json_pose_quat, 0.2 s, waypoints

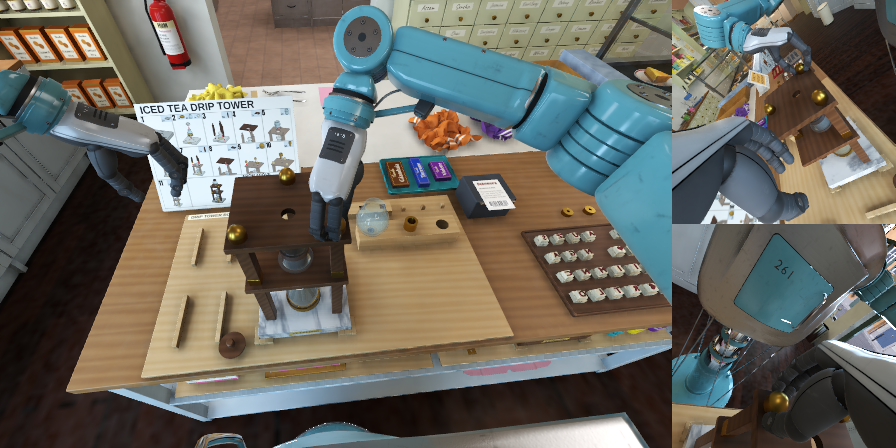R 390 -35 1106, -3 3 -100, -86 50 4, 24, tips 15 27 125, 24 65 126, 7 66 125. L 466 231 1123, 0 0 -100, -26 97 0, 36, tips 16 -21 124, 24 -72 125, 6 -72 125. Base. Camera 119 -7 1438, 63 -6 -78, -10 -100 0
{"right": {"position": [0.390, -0.035, 1.106], "rotation": [0.007, 0.498, -0.867, -0.019], "gripper": 0.024, "thumb": [0.015, 0.027, 0.125], "index": [0.024, 0.065, 0.126], "middle": [0.007, 0.066, 0.125]}, "left": {"position": [0.466, 0.231, 1.123], "rotation": [0.000, 0.129, -0.992, -0.002], "gripper": 0.036, "thumb": [0.016, -0.021, 0.124], "index": [0.024, -0.072, 0.125], "middle": [0.006, -0.072, 0.125]}, "base": [0.000, 0.000, 0.000]}

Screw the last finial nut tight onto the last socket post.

{"right": {"position": [0.389, -0.036, 1.105], "rotation": [0.007, 0.525, -0.851, -0.012], "gripper": 0.022, "thumb": [0.015, 0.030, 0.124], "index": [0.024, 0.064, 0.126], "middle": [0.007, 0.065, 0.125]}, "left": {"index": [0.024, -0.073, 0.126]}, "base": [-0.001, 0.000, 0.000]}
